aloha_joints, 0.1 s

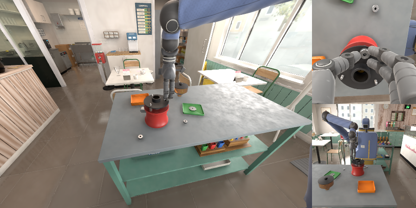R joints 140 31 -122 115 -70 36 -8, 658 -141 1038, 0 0 -100, -100 6 0, 14, tips 0 -19 177, 15 17 178, -15 18 178. Torso joints 502. Camera 142 -15 1336, 82 -10 -57, -12 -99 0
[2.443, 0.536, -2.122, 2.007, -1.220, 0.634, -0.137, 0.09, 0.000, -0.019, 0.177, 0.015, 0.017, 0.178, -0.015, 0.018, 0.178, 0.502]

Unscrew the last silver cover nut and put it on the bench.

[2.424, 0.549, -2.093, 2.005, -1.250, 0.627, 0.255, 0.09, 0.000, -0.019, 0.177, 0.015, 0.017, 0.178, -0.015, 0.018, 0.178, 0.502]
